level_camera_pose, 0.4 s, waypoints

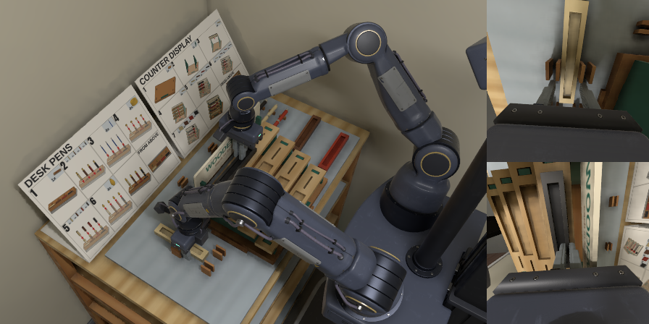R -4 1054 845, -2 100 -4, -84 0 54, 6. L -130 1201 630, 0 100 0, 53 0 85, 48. Base. Camera 2058, 0 79 61, 100 -1 0
R499764461498600496416500554006 L468800407500600500553500585048 B500500500

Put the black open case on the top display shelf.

R499765461500600500416500554000
